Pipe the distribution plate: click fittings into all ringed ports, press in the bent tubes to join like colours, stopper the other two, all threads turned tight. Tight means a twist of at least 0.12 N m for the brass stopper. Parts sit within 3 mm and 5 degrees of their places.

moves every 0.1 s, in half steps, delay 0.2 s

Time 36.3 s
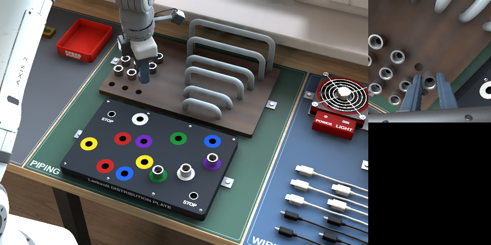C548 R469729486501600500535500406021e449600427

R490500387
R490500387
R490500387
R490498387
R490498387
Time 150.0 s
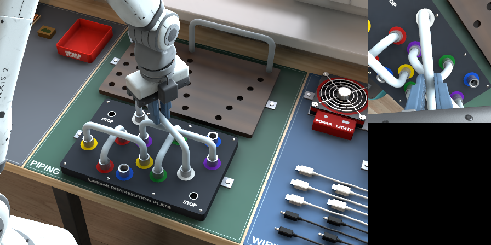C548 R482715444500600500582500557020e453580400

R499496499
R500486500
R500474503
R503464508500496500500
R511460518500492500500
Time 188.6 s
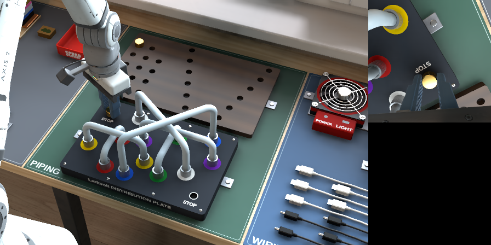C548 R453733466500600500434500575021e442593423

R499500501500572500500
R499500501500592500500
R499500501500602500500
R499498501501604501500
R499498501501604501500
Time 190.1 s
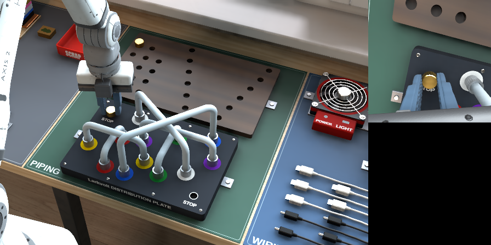C548 R453734466500600500597500477021e442593423

R499498501500602500500
R499498501500604500500
R499498501501604499500
R499498501501602499500
R499498501501602501500
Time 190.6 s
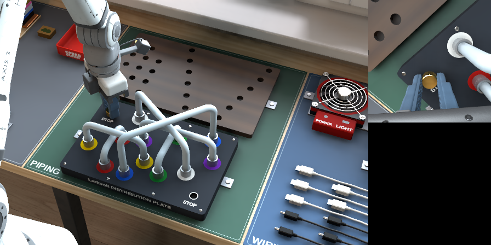C548 R453734466500600500536500407021e442593423

R499498501501604501500
R499498501500604500500
R499498501500602500500
R499498501503602500500
R499498501503604500500
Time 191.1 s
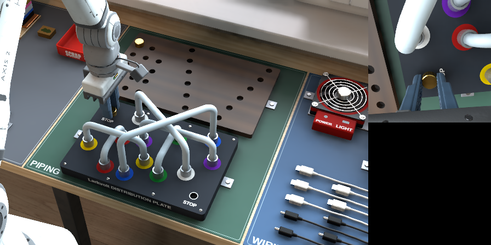C548 R453734466500600499444499417021e442593423

R499498501500600500500
R499498501500564500500
R499498501500524500500
hold
hold
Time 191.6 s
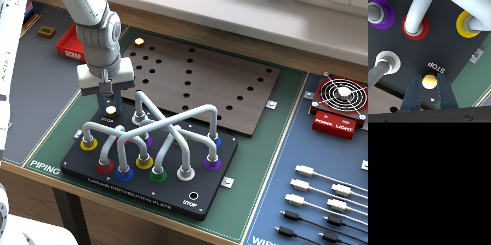C548 R453734466500600499402500480021e442593423

R499496501503500500510
R499496501501500501509
R499496501500498500500
hold
R501500499500498500500
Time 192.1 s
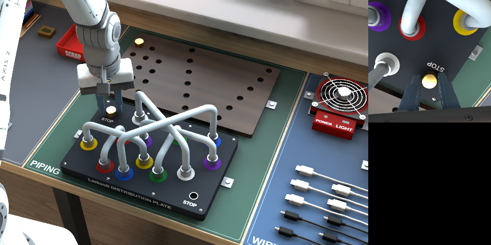C548 R453733466500600500402500481031e442593422

R501500499500486500500
R499500499500468500500
R499500499500438500500
R500500500500408500500
R500500500500394500500
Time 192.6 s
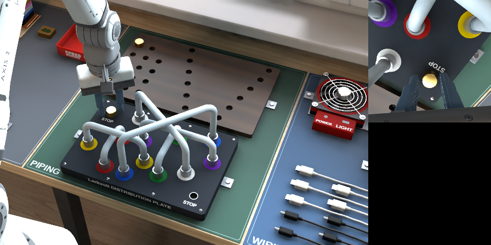C548 R453733466500600500407500463030e441593422

R500500500500392500500
R500500500500392500500
R500500500500390500500
R500500500500390500500
R500500500500392500500
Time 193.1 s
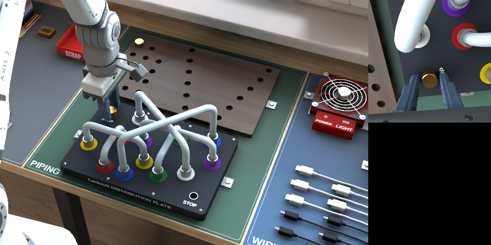C548 R453733466500600500480500402030e442593423

R501500499500392500500
R501498499500390500500
R500498500500390500500
R500500500499392499500
R500500500500392497500
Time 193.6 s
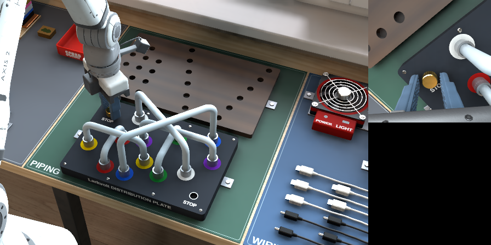C548 R453733466500600500573500432030e442593422

R500500500500390500500
R500498500500390500500
R500500500500392500500
R499500499500392500500
R500500500500390500500
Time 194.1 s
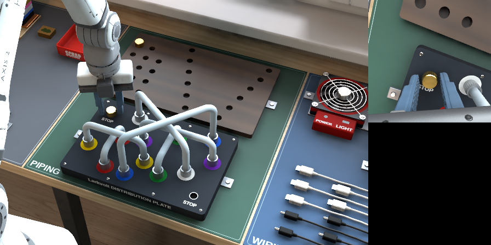C548 R453733466500600500596500527030e442593422

R500500500500390500500
R500500500500392500500
R500498500500392500500
R500498500500390500500
R500500500501390499500
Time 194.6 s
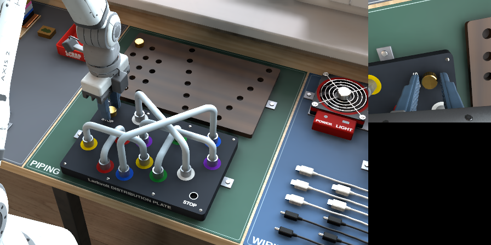C548 R453734466499600500527500596030e442593423

R500500500501394499500
R499500499500414500500
R500500500500442500500
R501500499500470500500
R501498499500490500500
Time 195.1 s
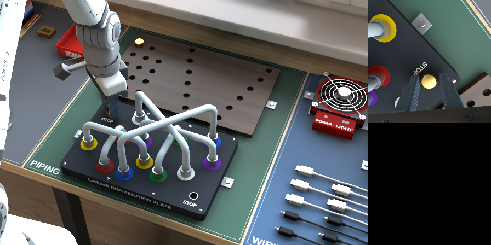C548 R453733466500600500441500580030e442593423

R500498500500498500500
hold
R500500500500500500470
hold
hold
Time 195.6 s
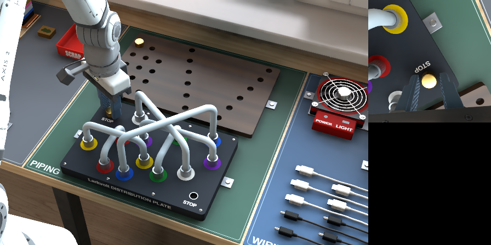C548 R453733466500600500434500575030e442593422

hold
hold
hold
R499500501500512500500
R499500501500534500500
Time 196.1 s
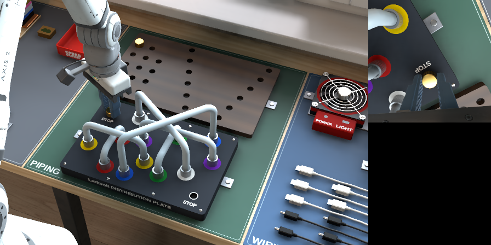C548 R453733466500600500434500575021e442593422

R499500501500560500500
R499500501500586500500
R499500501500604500500
R499500501500610500500
R499500501500610500500
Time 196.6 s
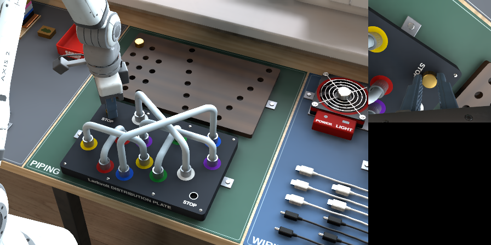C548 R453733466500600500490500599021e442593422

R499500501500610500500
R499500501500612500500
R499500501501612501500
R499500501501612501500
R499500501500612500500
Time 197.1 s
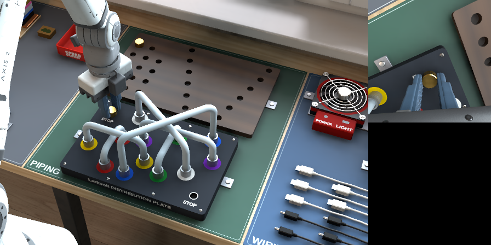C548 R453733466500600500580500560021e442593422

R499500501500610500500
R499500501501610501500
R499500501501610501500
R499498501501610501500
R499498501500610500500
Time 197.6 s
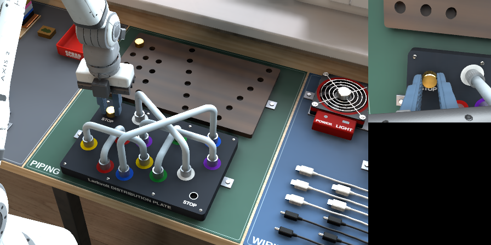C548 R453734466500600500592500461021e442593423

R499498501500610500500
R499498501503610500500
R500498500503610500500
R500498500501610501500
R500498500501610501500
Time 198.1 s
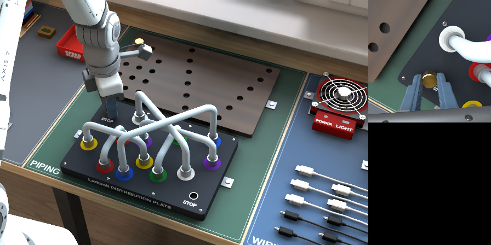C548 R453734466500600500514500401021e441593423

R500498500500610500500
R500498500500610500500
R500498500501610499500
R500498500500610500500
R500498500501596501500
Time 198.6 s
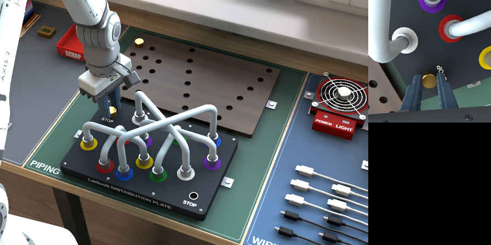C548 R453734466500600499422500437021e442593423

R500498500501566499500
R500498500500536500500
R500498500500516500500
hold
hold
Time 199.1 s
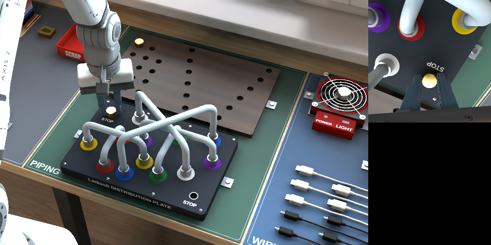C548 R453734466500600500401500484021e442593423

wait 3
R499496499
hold
hold
R499496499500502500510
R499496499500502500509
hold
hold
R500494500
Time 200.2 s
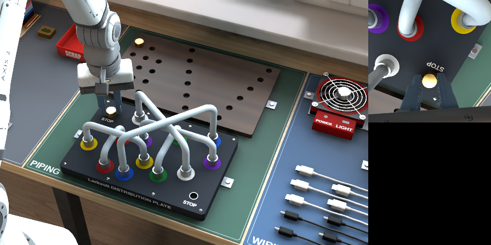C548 R453733466500600500401500485029e442593422

R500484500
R502478507500498500500
R505478527500490500500
R510486553500480500500
R514496579500470500500
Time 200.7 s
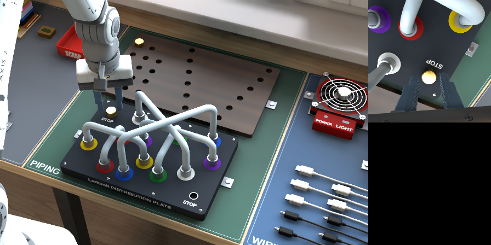C548 R453730467500600500401500484030e441591421

R518504593500466500500
R519506600500464500500
R519506600500464500500
R518506601501464499500
R516506600501464499500
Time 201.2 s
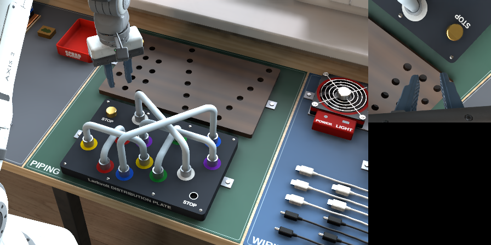C548 R458729490500600499410499456030e443603431

R518506601501464501500
R519506597501464501500
R519506594501466499500
R514504579501472499500
R511502556503480500500
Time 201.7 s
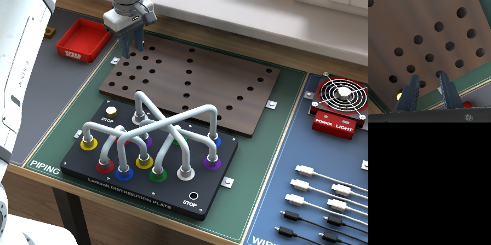C548 R462731517500600499430499428030e444624443

R507500534503488500500
R503498514
hold
hold
R499508499
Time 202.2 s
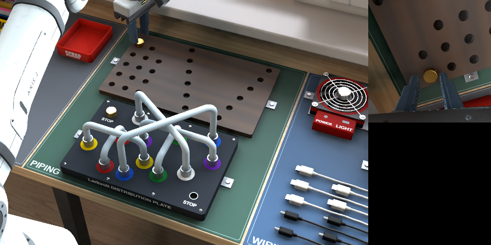C548 R464732528500600500441500419030e445634446

R496520499
R496524499
R499520499
R500512500
R500506500
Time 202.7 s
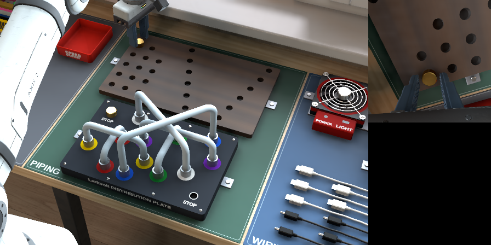C548 R464736528500600500441500420030e445636447

R500502500
R501500499500500500470
hold
hold
hold
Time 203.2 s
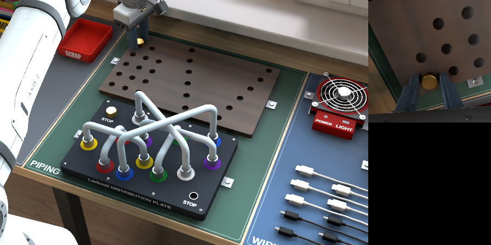C548 R464737528500600500441500420025e445637447

R500496500
R500482500
R499466499
R501456490500492500500
R506452476500484500500
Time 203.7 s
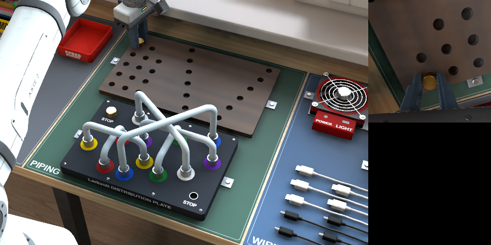C548 R464735528500600500441500420021e445634446

R516454447500478500500
R524460418499474501500
R529464404499470501500
R530468400499468499500
R529470398499468499500
